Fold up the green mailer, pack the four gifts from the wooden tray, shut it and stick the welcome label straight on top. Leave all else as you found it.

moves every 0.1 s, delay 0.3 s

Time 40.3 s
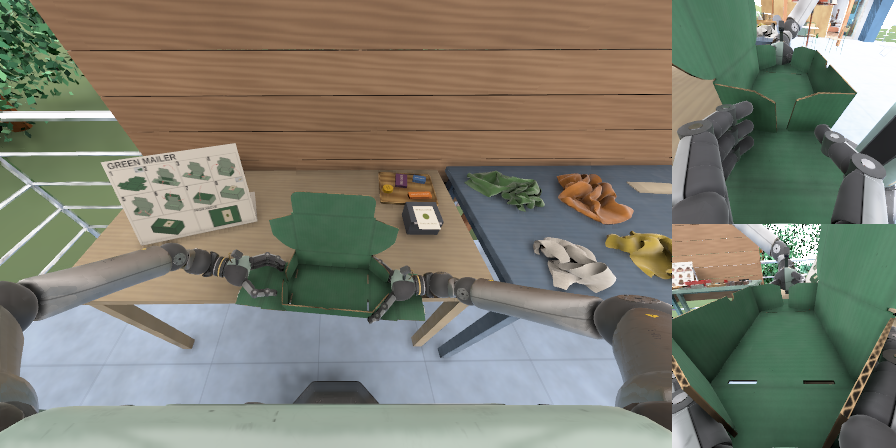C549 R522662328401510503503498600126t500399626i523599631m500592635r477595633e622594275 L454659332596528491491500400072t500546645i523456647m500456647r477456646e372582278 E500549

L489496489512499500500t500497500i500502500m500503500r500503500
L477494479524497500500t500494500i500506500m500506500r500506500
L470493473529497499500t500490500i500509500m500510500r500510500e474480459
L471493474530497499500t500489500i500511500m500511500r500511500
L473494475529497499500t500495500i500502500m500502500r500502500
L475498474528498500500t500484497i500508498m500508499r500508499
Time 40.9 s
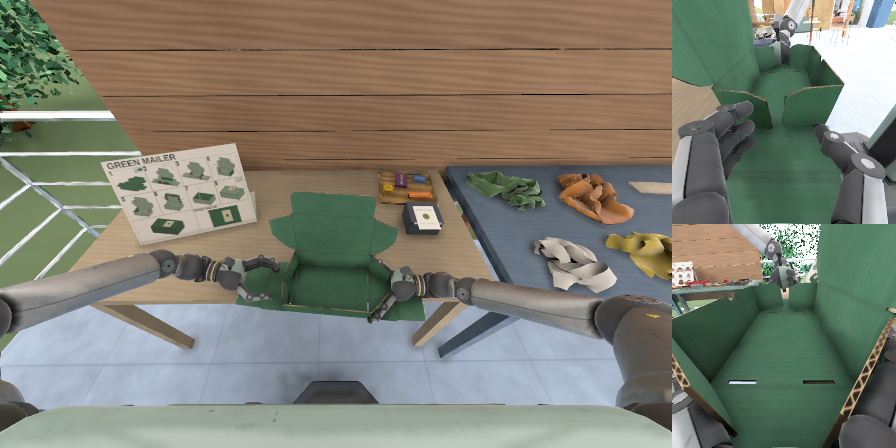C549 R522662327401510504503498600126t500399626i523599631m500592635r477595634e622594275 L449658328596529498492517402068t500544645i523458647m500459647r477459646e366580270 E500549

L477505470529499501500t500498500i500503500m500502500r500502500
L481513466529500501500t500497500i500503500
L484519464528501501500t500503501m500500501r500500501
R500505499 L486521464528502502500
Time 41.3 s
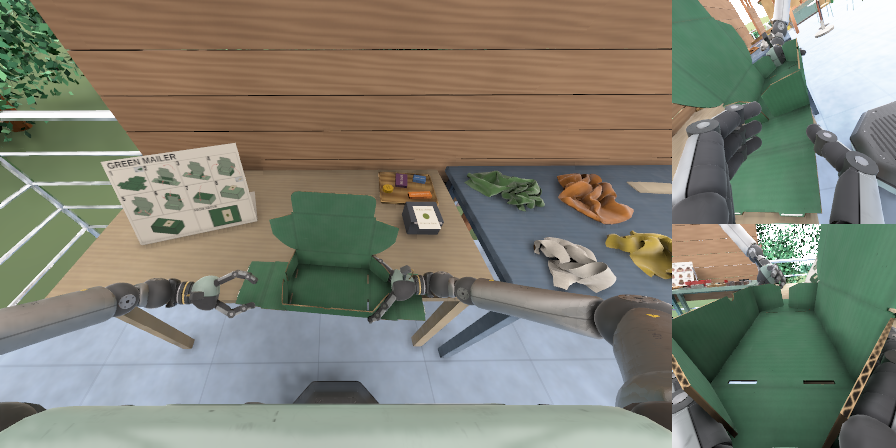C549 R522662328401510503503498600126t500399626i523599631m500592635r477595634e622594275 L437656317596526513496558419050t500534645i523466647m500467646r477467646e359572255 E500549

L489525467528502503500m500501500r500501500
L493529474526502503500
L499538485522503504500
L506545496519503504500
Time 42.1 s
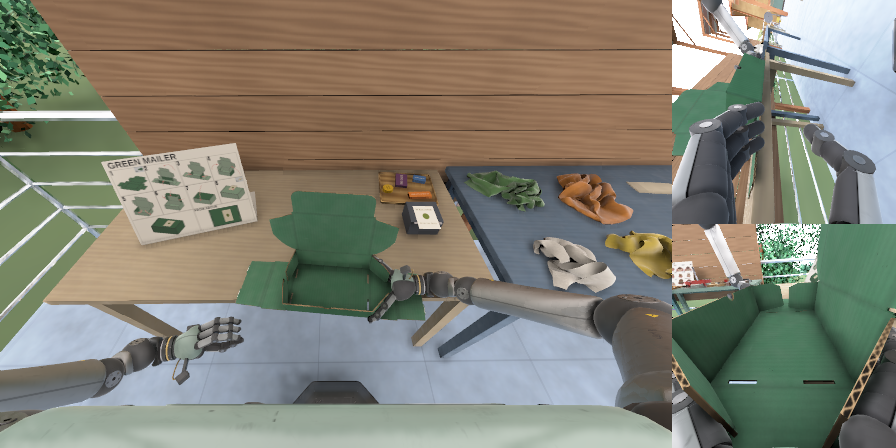C549 R522662328401510503503498600126t500399626i523599631m500592635r477595634e622594276 L428679295595517524486598484045t500532645i523469647m500470647r477470647e363587250 E500549

L503482526e496486514
L502466514501500501500e485469509
L503456506505501502500
L507452503510503503500
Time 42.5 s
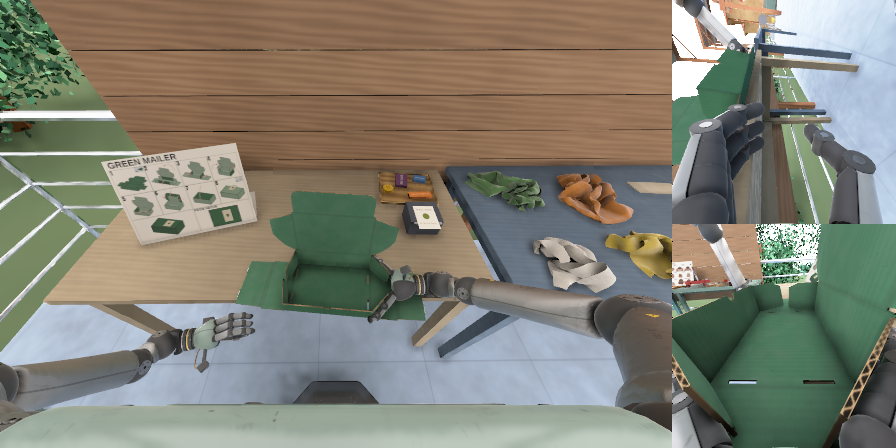C549 R522662328401510503503498600126t500399626i523599631m500592635r477595634e622594276 L431687306596517524484599496045t500532645i523469647m500470647r477470647e370598255 E500549

L511454503514508503500
L516458506515514503500
L521464511510520502500r500498500
Rm500496502r500499501 L525468516503524503500
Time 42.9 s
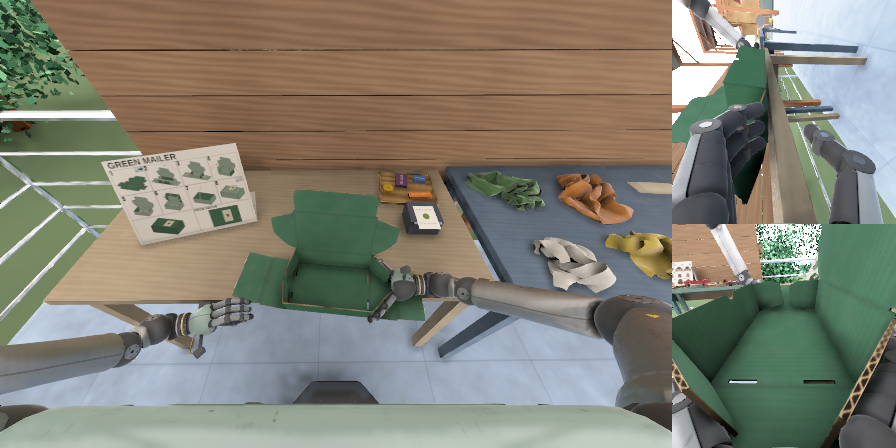C549 R522662328401510504504498600126t500399626i523599631m500592635r477595634e622594275 L432673310595518524482598501045t500532645i523469647m500470647r477471647e362582256 E500549

L529472521496522506500r500497501
L532474524490517509500
L536479520486506511500r500496501e512484532
L536483514486497512500
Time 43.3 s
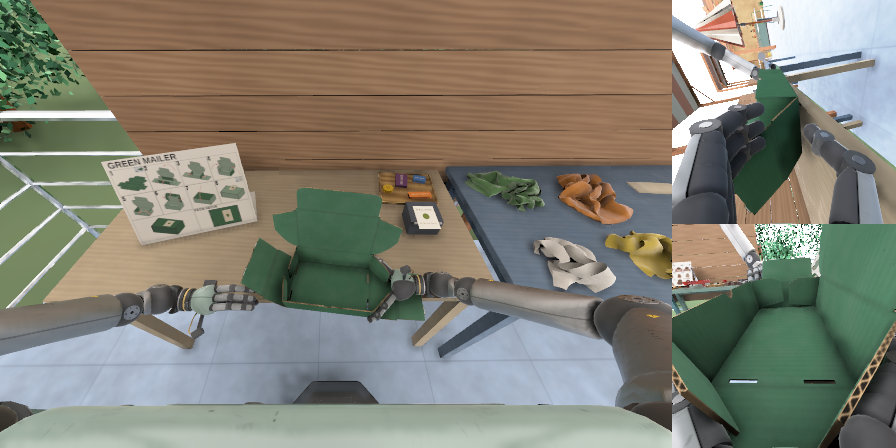C549 R522662328401510504504498600126t500399626i523600630m500593634r477594634e622594275 L441655314598519501481595523045t500532645i523469647m500470647r477471646e361571264 E500549

L523489506491496509500
L508496502
hold
L501500500
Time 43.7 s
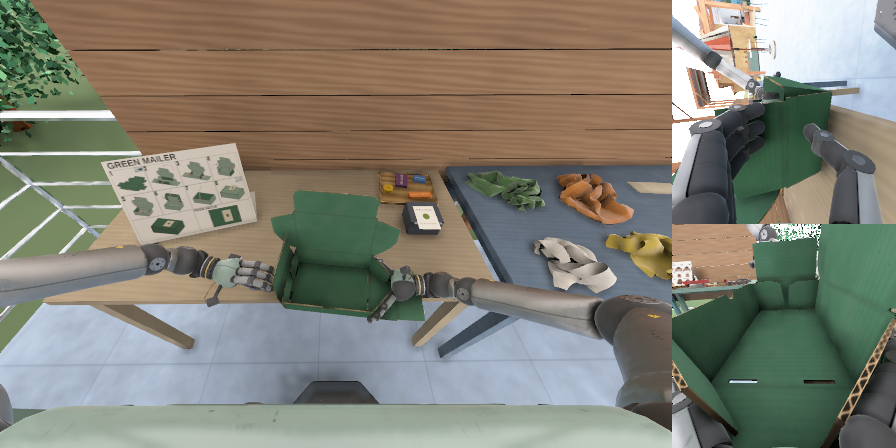C549 R522662328401510504504498600126t500399626i523600630m500591635r477595634e622594275 L455646322594532486469595508045t500532645i523469647m500470647r477469647e365565275 E500549

Lr500499500
hold
hold
L502499500
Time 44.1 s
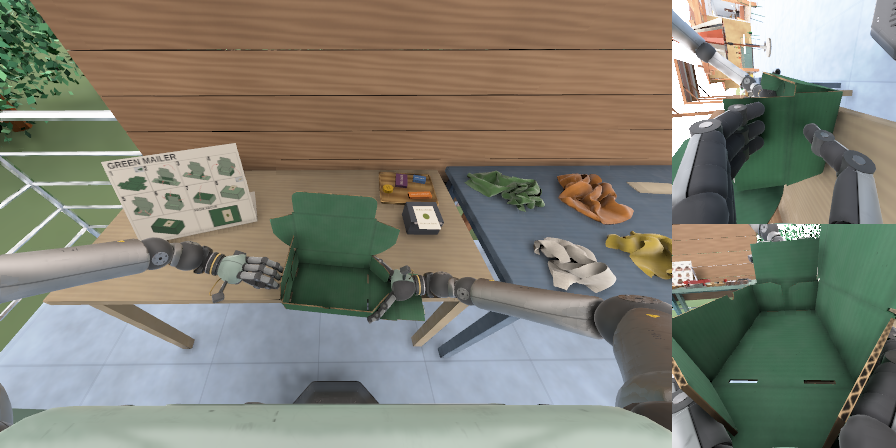C549 R522662328401510504504498600126t500399627i523599631m500591635r477595634e622594275 L457645323593534486466594505045t500532645i523469647m500470647r477469647e365564276 E500549

Lr500499500
hold
Rt500502501i500498501r500497501
hold
L504501499500499505500r500499500
L510503500501498513500
L514505500502498518500r500501500
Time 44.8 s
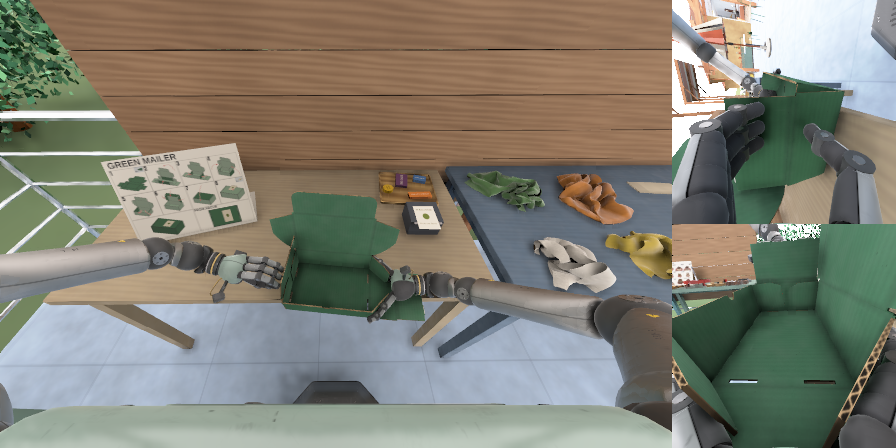C549 R522662328401510504503498600126t500399626i523599631m500591635r477594633e622594275 L458645323593534486466594505045t500532645i523469647m500470647r477469647e365564276 E500549

L515507500503499521500r500501500
Rt500502502i500501500m500497502 L513508499503499521500
L510509499502499520500
L508510499502499520500
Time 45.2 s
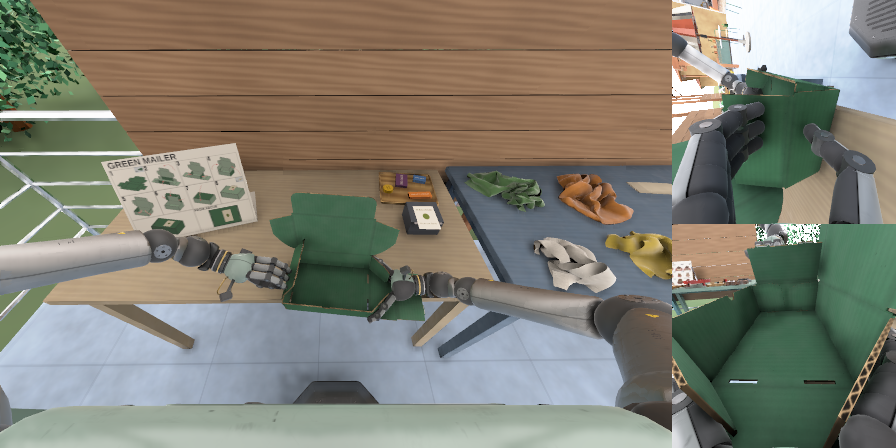C549 R522662328401510504504498600126t500399626i523598632m500591635r477593634e622594275 L461647323587549489452587506045t500532645i523469647m500470647r477468646e366561277 E500549

Ri500499501r500500501 L507510499502500520500i500501500e515489523
Ri500498501 L506509499502500519500e518486526
L505509499502500519500m500501500e520489527
L505510499502500520500e526489530
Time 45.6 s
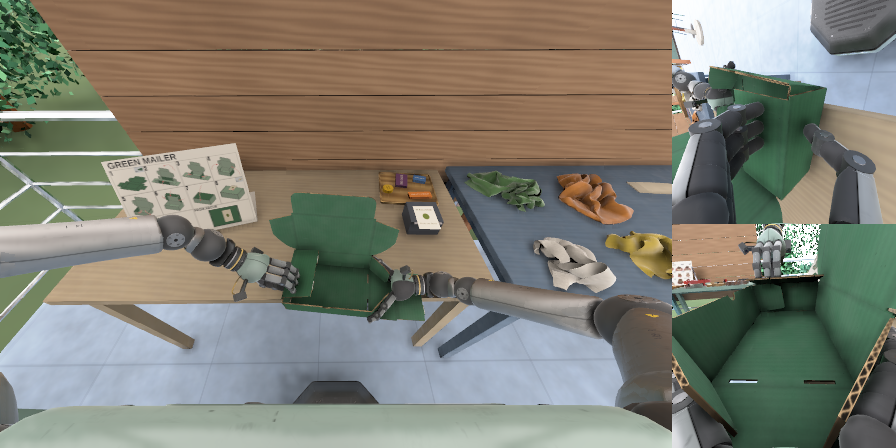C549 R522662328401510504503498600126t500400627i523599631m500591635r477593634e622594275 L465651323566574493426567509046t500532645i523469647m500469647r477469646e369556283 E500549

Rr500498501 L505511499502500522500e533489535
Ri500501500 L505511499502499522500i500502500
L504511499502499522500r500501500
Ri500499500m500497502 L502511499502500522500
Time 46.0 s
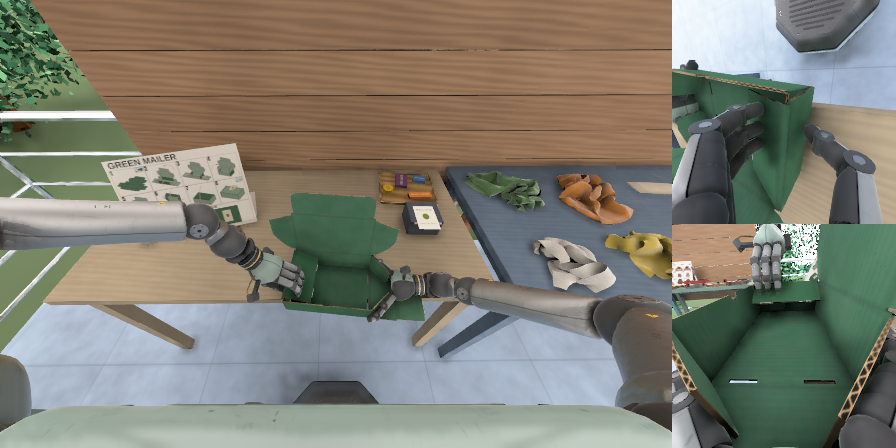C549 R522663328401510504504498600126t500400627i523598632m500591635r477594634e622594275 L467655323543590495411544511046t500532645i523469647m500469646r477469646e377551293 E500549

Ri500498501 L501511500502500522500m500502500
L500511501502500522500r500501501
Rr500498501 L499511501502500522500e562498526
L499509501502500517500
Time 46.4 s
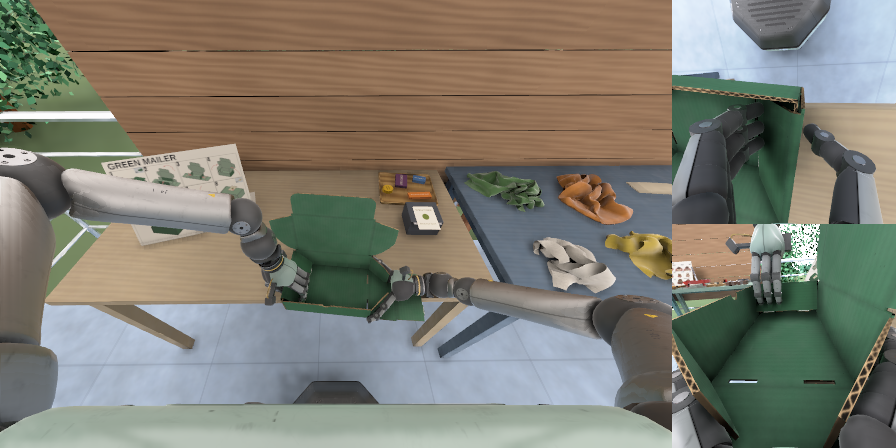C549 R521663328401510504504498600126t500400627i523598631m500590635r477594634e622595275 L467660323514599498402514511045t500532645i523469647m500469646r477469646e394548308 E500549

L499504500502500508500r500501500
hold
L498500499
Lm500500501
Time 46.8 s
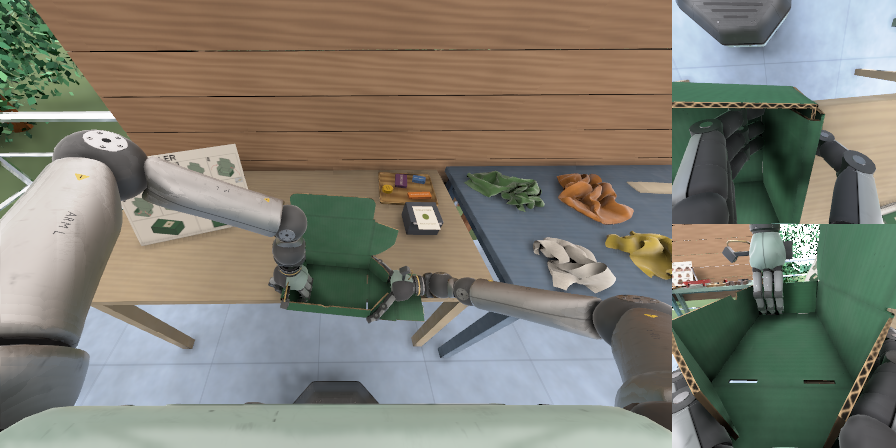C549 R521663328401510504504498600126t500400627i523598632m500590635r477593634e621595275 L467664323487599501402487511044t500532645i523470647m500470646r477470647e417547318 E500549

Rm500496502 Lt500499500m500501500r500503499
L498500500500500501500t500495500i500501500m500501500r500506499
L497500500i500500501m500500499r500501500
Rm500497502 L496500500500500502500t500495500i500499500
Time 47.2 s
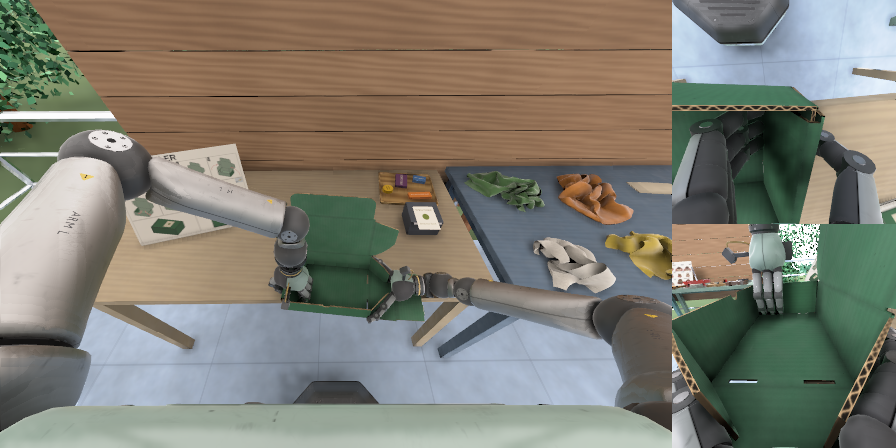C549 R521663328401510504504498600126t500400627i523598632m500590635r477593634e622595275 L467664323486599502402486511045t500532645i523470647m500470647r477470647e418547318 E500549

Rr500498502 L496500500t500495500i500500499
L497500500500500501500t500495500i500500499
L497500500500500502500t500495500m500500501
L496500500t500495500i500500501
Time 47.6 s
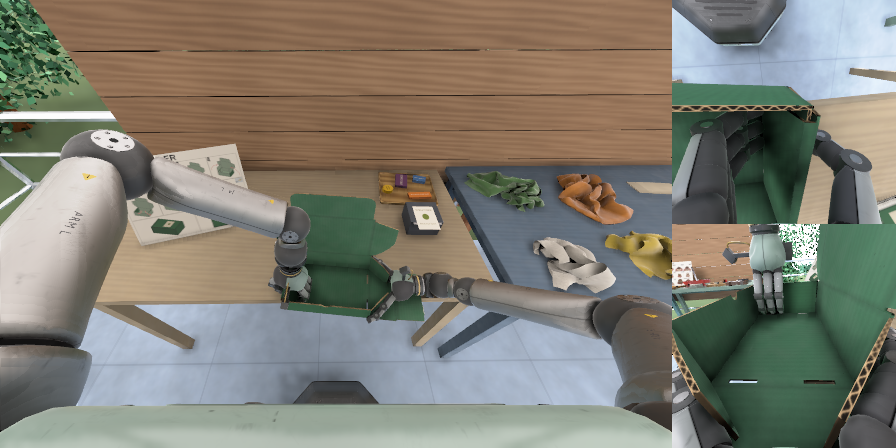C549 R521663328401510504504498600126t500400627i523598632m500590635r477593634e622595275 L466664323484599502402484511041t500528645i523469647m500469646r477470647e419547318 E500549

L496500500501500502500t500495500m500500501
L495500500t500495500i500501500m500501500r500502499
L496500500500500500500t500495500i500501499r500502499
L496499500t500495500r500502499
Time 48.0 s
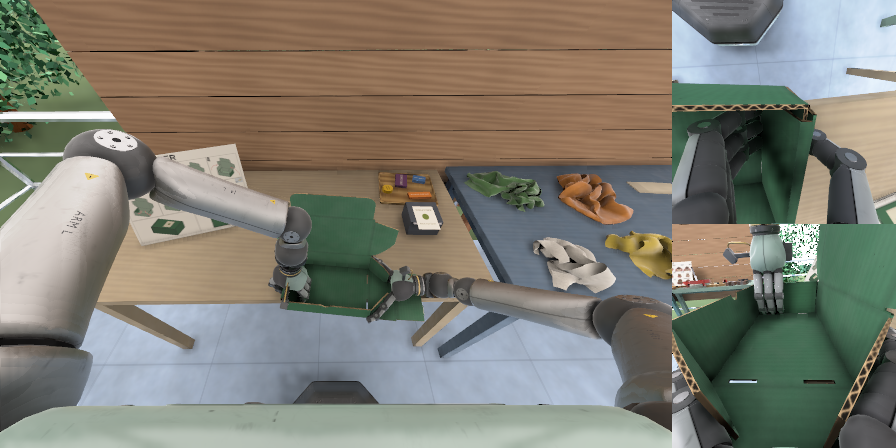C549 R521663328401510504504498600126t500400627i523598632m500590636r477594634e621595275 L465664323483598502402483511037t500523645i523468647m500468647r477468647e420547318 E500549

L497498499500500499500t500495500i500501499m500501499r500501499
L498497499500500499500t500495500i500501500
L498497500500500498500t500495500i500501500m500501499r500501499
L499497500500500498500t500495500i500500501r500501500
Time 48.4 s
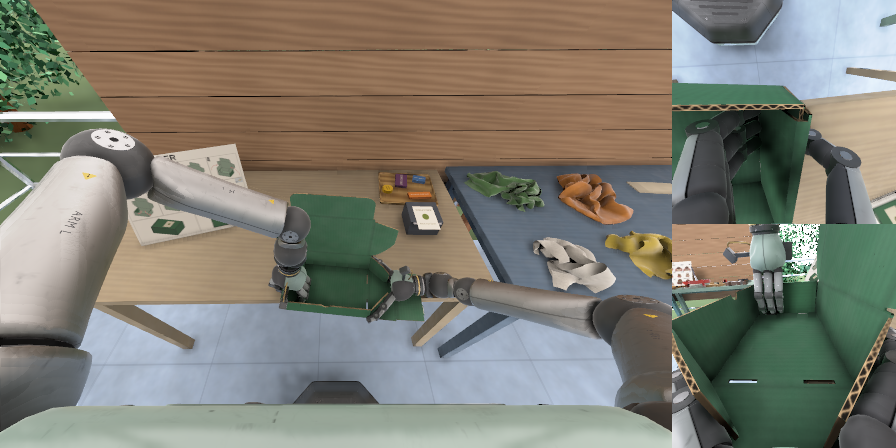C549 R521663328401510504504498600126t500400627i523598632m500590636r477593634e621595275 L464664323483598502402483511033t500517645i523466647m500466647r477466647e419547318 E500549

L499497500500500498500t500495500i500501500r500500501
Lt500495500i500501500m500501500r500500501
Lt500495500m500501500r500501500
Ri500501499 Lt500491496i500506499m500506500r500507499
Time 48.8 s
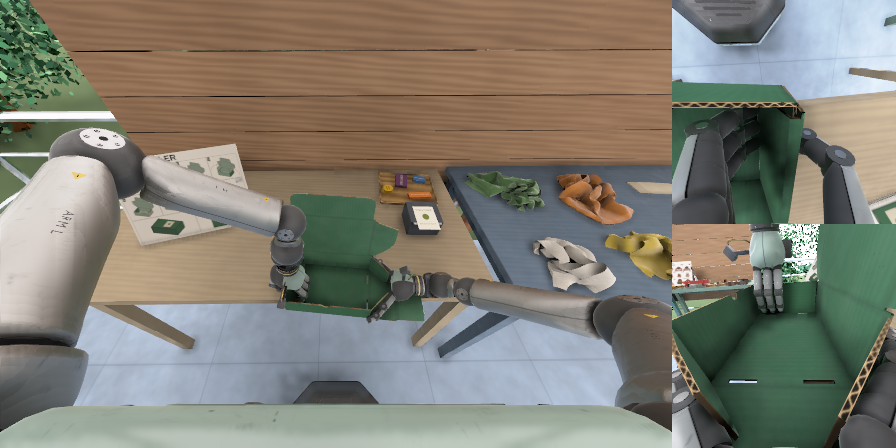C549 R521663328401510504504498600126t500400627i523598632m500590636r477593634e622595275 L464663323485599502402485511028t500511645i523465647m500465646r477466647e417546318 E500549

Lt500480488i500514497m500513498r500514497
Lt500471479i500520495m500520495r500520495
hold
Lt500472481i500518496m500518496r500517496
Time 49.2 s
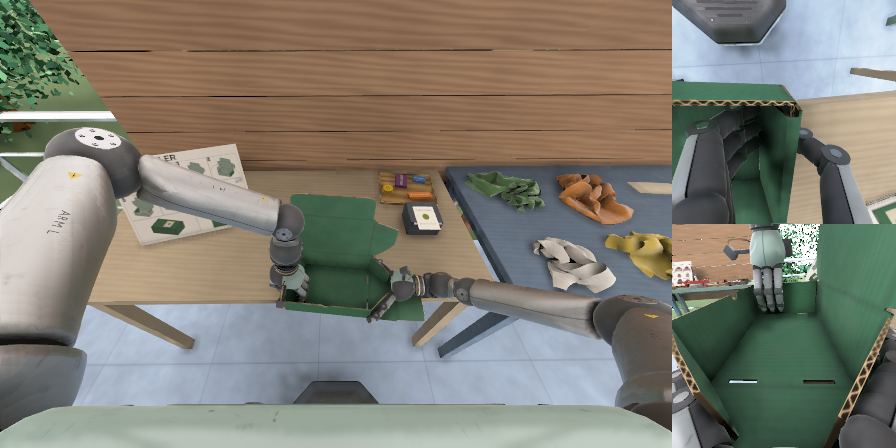C549 R521663328401510504504498600126t500400627i523598632m500590636r477593634e622595275 L464662323486599502402486511024t500508645i523466647m500466647r477467647e416546317 E500549

Rt500502502 Lt500475484
Lt500478486i500510498
Rr500498501 L505499500500500500500r500509498
L505499500500500502500
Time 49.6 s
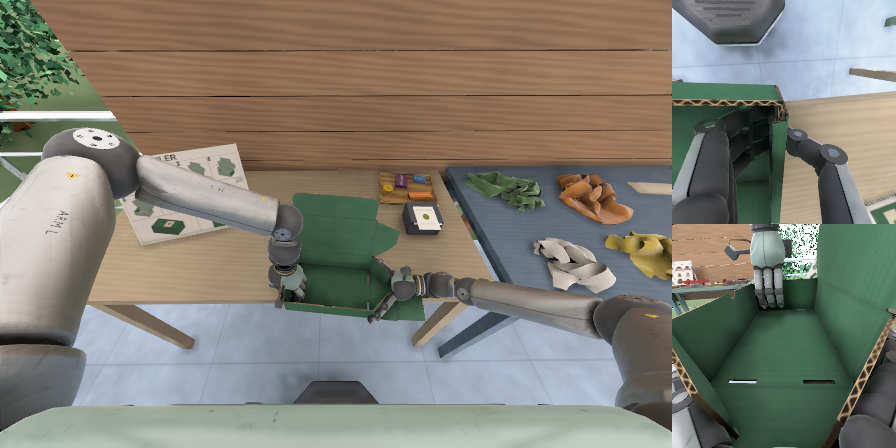C549 R522663328401510504503498600126t500400627i523598632m500590636r477593635e622594275 L463663323486599502402485511005t500500640i523477644m500478644r477478644e416546317 E500549

L506500500501500503500
L506501500501500504500
L505501500501500504500
L505500500501500504500
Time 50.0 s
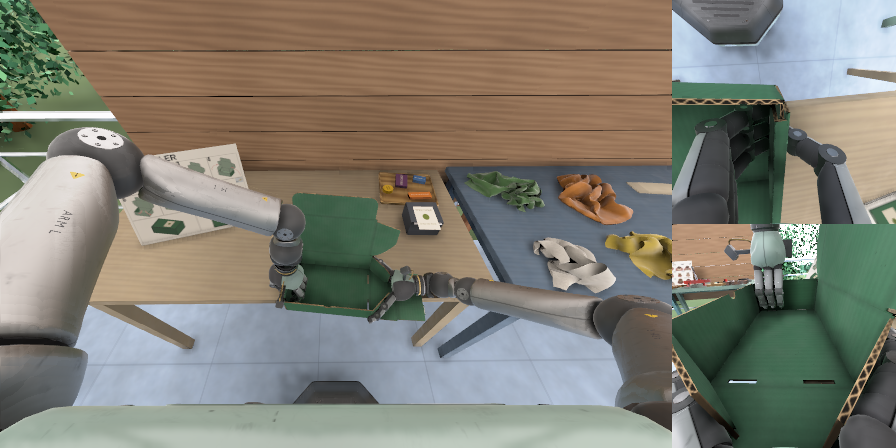C549 R522663328401510504503498600126t500400627i523598632m500590636r477593634e622594275 L463663323483599501402483511005t500500641i523477645m500478645r477478645e417546318 E500549

L505500500501500504500
hold
hold
R502498496497503502500 L505501499499500492500t500479486i500509498
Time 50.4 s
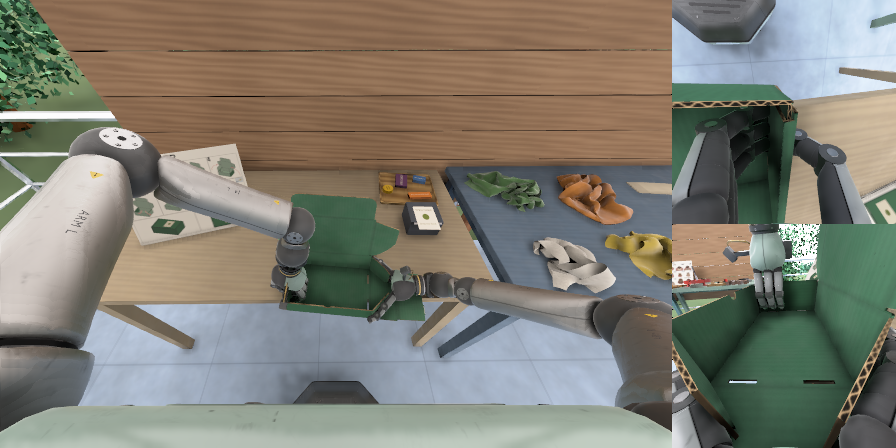C549 R522663328401510503503498600126t500400627i523598632m500590636r477593634e622594275 L463663323477597503403477511005t500500642i523477645m500478645r477478645e422547319 E500549

R507493495497506500500t500501501i500501500m500499501r500499501 L505501499498500485500t500490494i500504499m500504499r500504499
R515490495498505497500t500501500i500501500m500501500r500501500 L503501498499500486500t500501500i500499500m500499500r500500501
R525490495498504494500t500500499 L501501497500500491500r500500499
R537493495498502492500t500499499i500501500m500502499r500502499 L500501498500500496500t500502501i500499500r500500499
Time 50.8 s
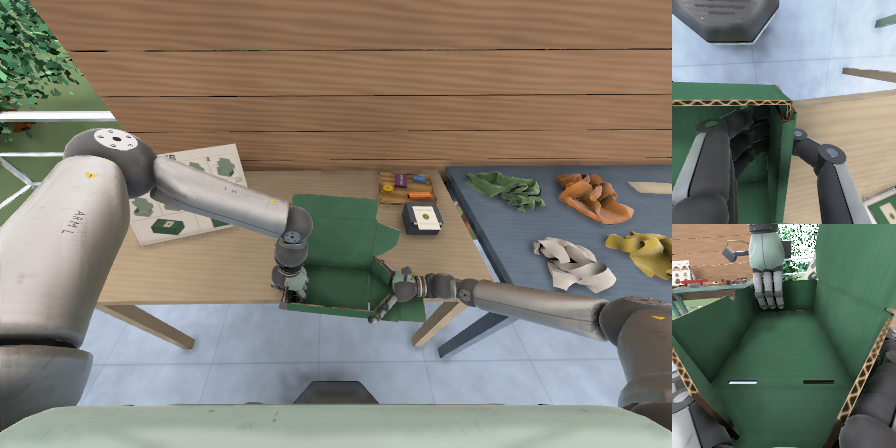C549 R523662327401511506506499600126t500400627i523598632m500590636r477593635e623594274 L464663323483599502402483511005t500500641i523478645m500478645r477478645e420547318 E500549

R540495494499500492500t500497498i500501499m500502499r500502499e517474491 Lt500501500i500499500m500499500r500500499
R526497496499500495500i500503498m500505497r500505497 Lt500502500i500498500m500498500r500498500
Ri500503498m500510494r500508495 Lt500508500i500494500m500494500r500494500
Rt500499499i500502498m500509494 Lt500520502i500490501m500490501r500490501
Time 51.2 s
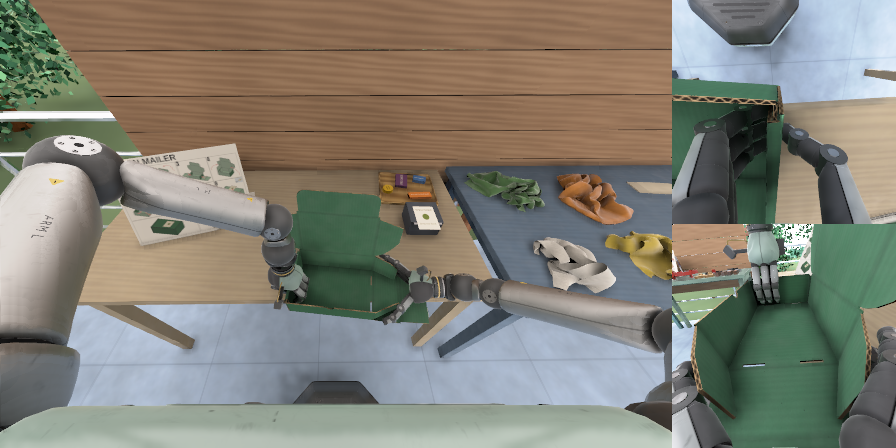C549 R536659325403521510511500599126t500400626i523600631m500591635r477594634e631585267 L465664323495600501401495511008t500502642i523476645m500476645r477476645e409548315 E500549

Rm500506496 Lt500525502i500487501m500487501r500487501
Rm500503498r500501499 Lt500526502i500486501m500486501r500486501
Lt500521501i500487501m500486501r500487501
L499500498t500517500i500487500m500487500r500487500
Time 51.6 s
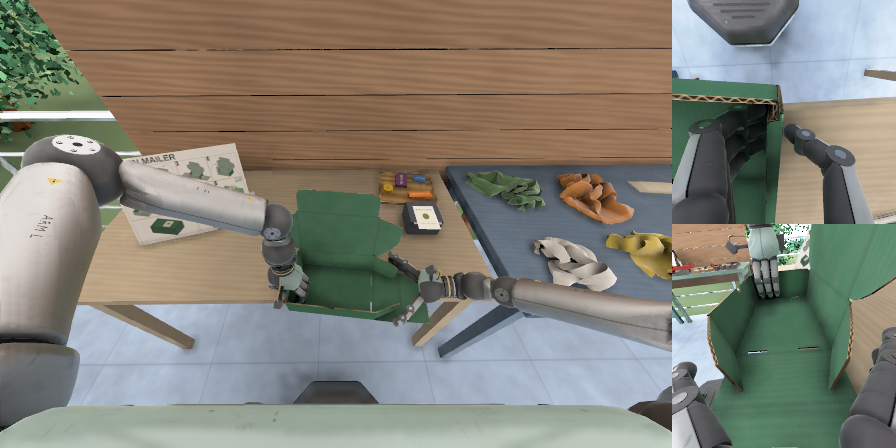C549 R540658324403524510511500599126t500398625i523602629m500600630r477602629e634580265 L465663323495600501401495511026t500513643i523469646m500469646r477469645e409548315 E500549

L498500498t500512500i500491500m500491500r500491500
L497500498i500496500m500496500r500496500
hold
Li500502500m500502500r500502500
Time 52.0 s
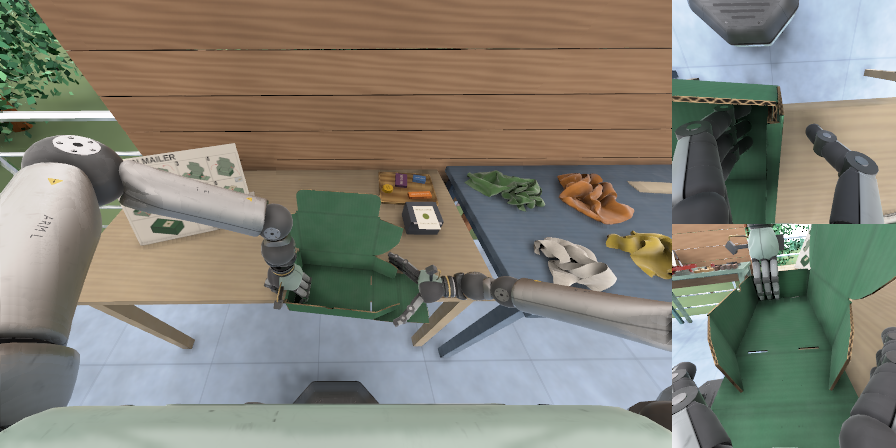C549 R540658324403524510510500599126t500398625i523602629m500602628r477602629e633580266 L465663322495600501401494511066t500537645i523453647m500453647r477454646e409548315 E500549

hold
Li500503500m500503500r500503500
Rt500502502i500498501m500498501r500498501 L500497499i500503500m500503500r500503500e503495501
R500499498500500499500t500505505i500494504m500494504r500494504 L503482500499500499500i500503500m500503500r500503500
R502499497t500509508i500491506m500490506r500490506 L507466502499501498500i500503500m500503500r500503500
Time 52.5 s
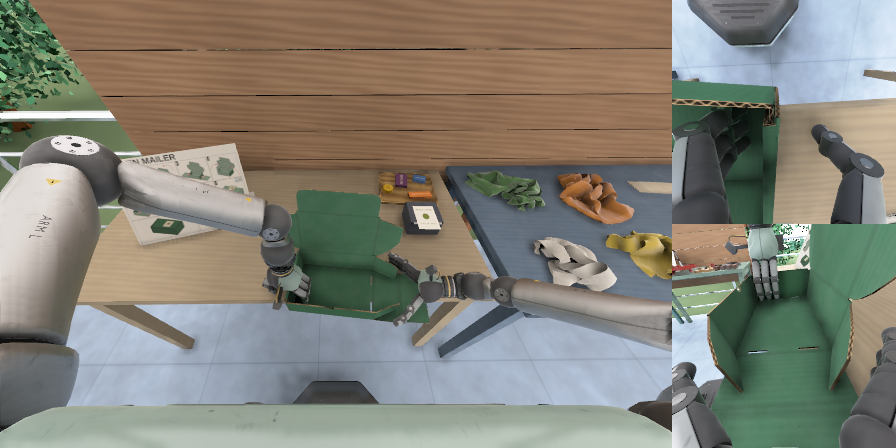C549 R540659324403524510510500599126t500398625i523602629m500602628r477603629e634581266 L464663322495600501401494511073t500542645i523452647m500452647r477452646e409548315 E500549

R503499498t500511510i500489507m500489507r500489507 L511460505500501497500i500503500m500503500r500503500
R503498498500500499500t500512510i500488508m500488508r500489507 L517464507499500498500i500503500m500504500r500503500
R503498498t500513510i500490507m500489508r500490507 L527475509498500499500i500503500r500503500
R503499499t500513508i500490506m500489507r500490506 L537486511498500500500e535494511
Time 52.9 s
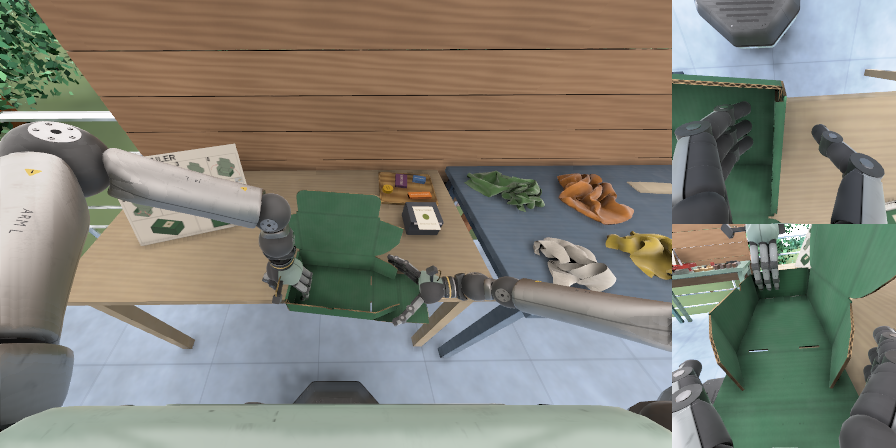C549 R540659324404525510510501599126t500403630i523595634m500595633r477595634e634580265 L467654323497600500401497512069t500542645i523455647m500455647r477456646e408543314 E500549

R503499499500500499500t500513508i500490506m500489507r500490506 L540500510497500501500i500502500e543502513
R504498498t500513505i500489505m500489505r500489506 L538512509497500501500m500501500e543511512
R503498498t500512503i500489504m500489503r500489504 L528525507e536519509
R501498498500501499500t500510502i500489503m500488502r500489503 L517534505500500500500
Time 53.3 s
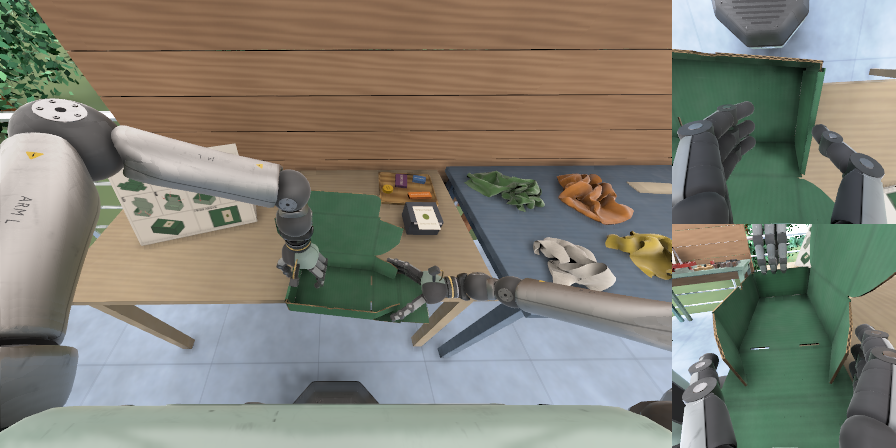C549 R542659323404526510511501599126t500416641i523582642m500582642r477583641e634579265 L480645328498600498401498512066t500542645i523458647m500458647r477458646e416537316 E500549

R501498498t500503500i500491501m500490500r500490501 L508538503
R502498498t500499500i500490500m500495500r500490500 L503535502
R502499498t500500499i500500499m500495500r500495500 L500528501
R502499498500500499500t500504500i500503500m500496500r500495500 L500520500
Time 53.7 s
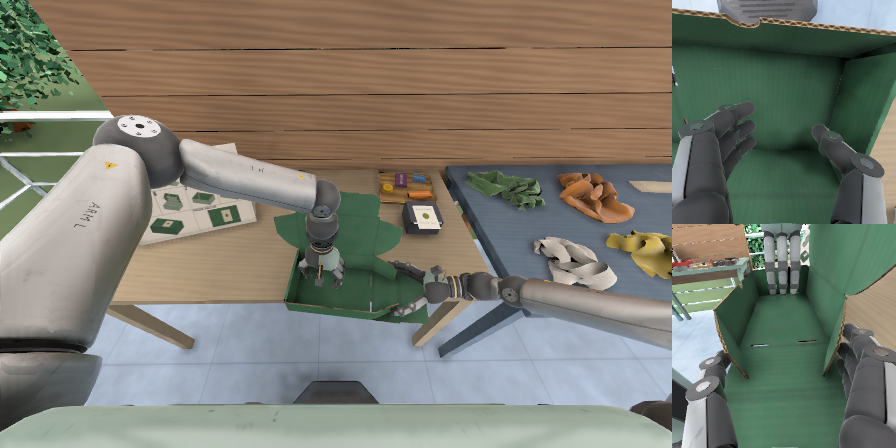C549 R543658323404527511512501599120t500430645i523570646m500567647r477570647e635578263 L491657330496600495401497512066t500542645i523459647m500459647r477459646e431543320 E500549

Rt500508500 L498512499
Rt500505500 Lr500497502
Rt500505500 Lm500498501
Rt500504500 Lr500496503
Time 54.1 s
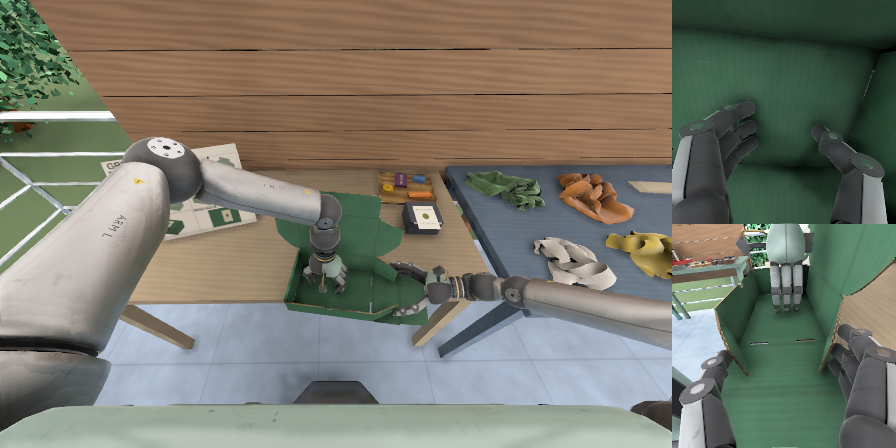C549 R544658323405528511512500599114t500430645i523567646m500562647r477562647e636577263 L492666331498600496401498512065t500542645i523459647m500460646r477462645e434552321 E500549

Rt500513502i500492502m500493501r500493501 Lr500495503
Rt500527502i500484503m500484501r500485501 Lm500497502r500494503
Rt500526502i500485503r500486501
R499499501t500516500i500490501 Lr500493503
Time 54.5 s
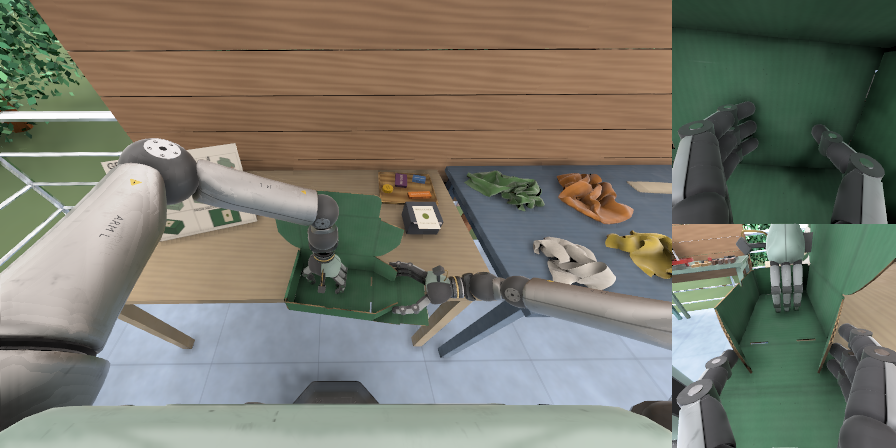C549 R545658323405528511512500599107t500436645i523569646m500560646r477560647e636577264 L493666332500600496401500512064t500542645i523459647m500460646r477462645e432552321 E500549

Rt500504499i500494499m500495500r500496500 Lr500492503
Rt500496499i500498499m500499500 Lm500496501
Rt500493498i500499498r500500499 L497510499r500491503
Ri500498499m500498500r500499499 Lm500496501
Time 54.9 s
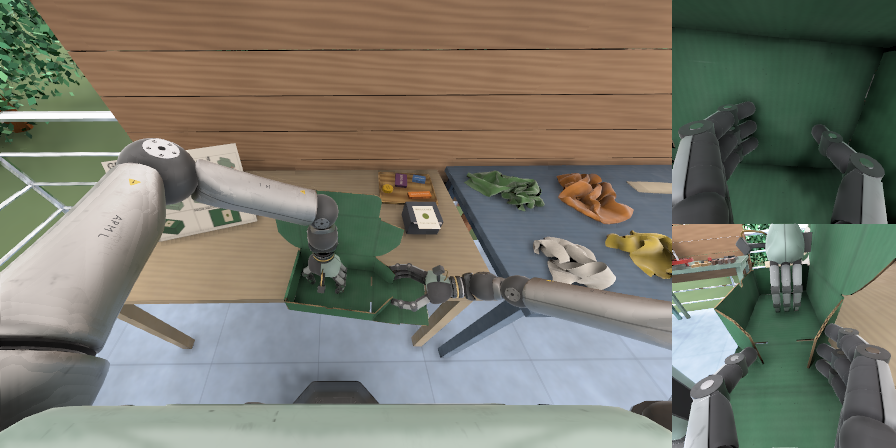C549 R545657324405528511512500599069t500459647i523554649m500546647r477546648e636577264 L493666332500600497401501512065t500542645i523459647m500460646r477462645e432552321 E500549

Rt500499499i500497499m500497499r500498499 Lr500490503
Rt500502499m500496499r500497499
Rt500502500 Lr500489503
Rr500498500 Lm500496501
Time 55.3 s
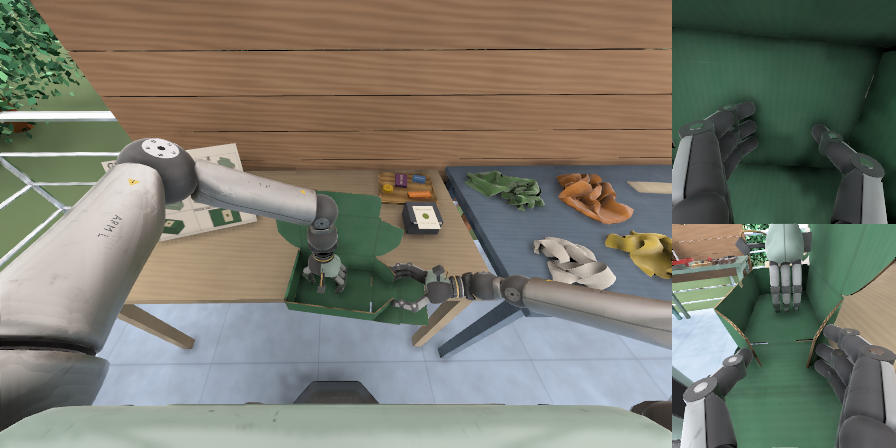C549 R545657324405528511512500599074t500453645i523552647m500545647r477544647e636577264 L493666332500600497401501512065t500542645i523459647m500460646r477461646e432552321 E500549

Lm500495501r500488503
R491500499i500498500m500498500
R475500497500502500500 L498509499r500488503
R464500497t500499500 L498508499r500487503
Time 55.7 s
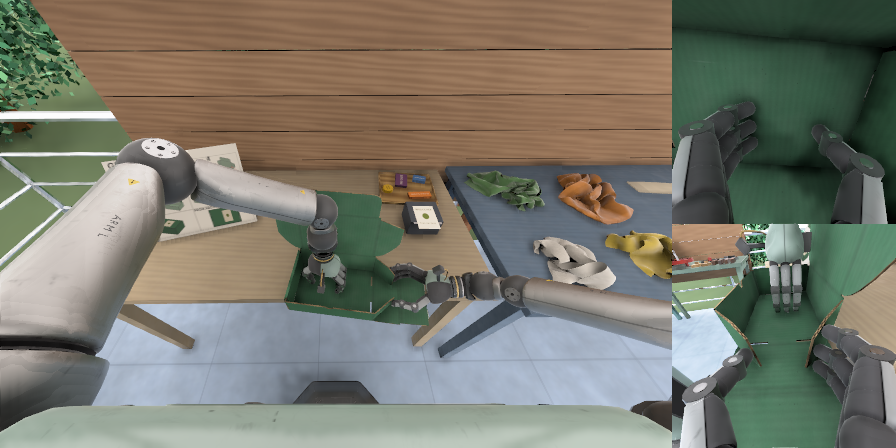C549 R545657324405528511512500599071t500454645i523551647m500542646r477542646e636577264 L492666332500600497401501512065t500542645i523459647m500460647r477461646e432552321 E500549

R461500500
R461500504t500488500i500510500m500518500r500518500 Lr500486502
R461500505t500485500e487511517 Lm500499500
R465499505500501500500e488509516
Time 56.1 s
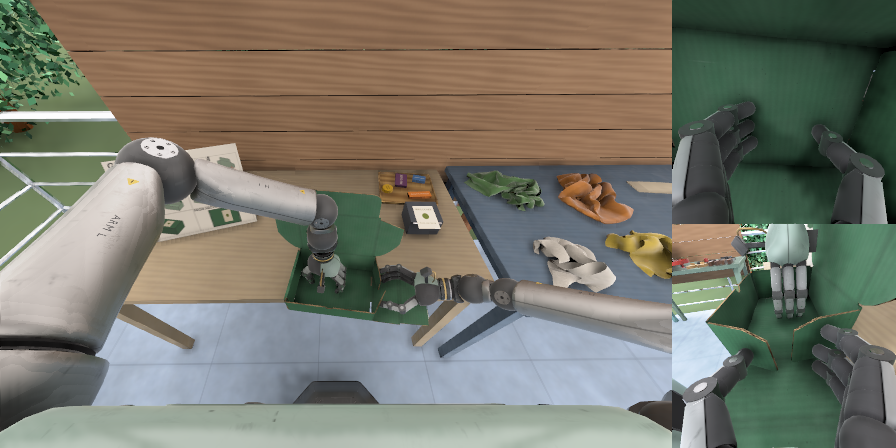C549 R534658323405528513513500599069t500454645i523549647m500541646r477541646e635580265 L492665332500600497401500512068t500542645i523459647m500457647r477461647e432552321 E500549

R474499504 Lm500501499r500485501
R487500501
R500500500 Lm500502499r500485501
R517500498m500501500 Lm500502500
